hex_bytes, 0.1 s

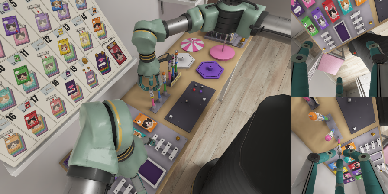R -48 517 458, -3 100 -5, -9 -5 -99, 21, tips 0 -18 147, 16 9 147, -16 10 147. L -91 443 109, 0 100 0, 60 0 80, 142, tips 0 82 147, 71 -41 147, -71 -41 147. Camera 699, -11 79 61, 99 14 0

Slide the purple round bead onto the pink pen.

89D7C578B7E37E57E1D9B8008008008008008008008008007FF7FB801800800800000800800800800800800800800800
